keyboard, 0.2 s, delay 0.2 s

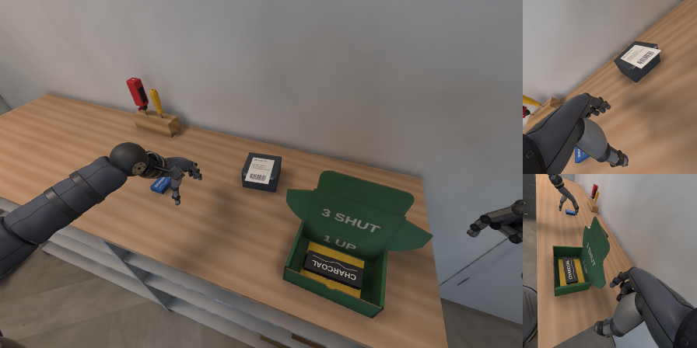R 397 365 185, -16 98 -7, -42 0 91, 48, tips 15 4 124, 15 89 126, 6 44 74, -10 40 66, -21 39 60. L -218 524 467, 5 100 0, -38 1 -92, 90, tips 15 6 124, 21 -99 126, 4 -99 126, -13 -100 122, -27 -97 106. Base. Camera 618, 0 71 71, 100 0 0

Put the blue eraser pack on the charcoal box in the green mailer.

R> x1 L> a37 f4 w28 j1 x1
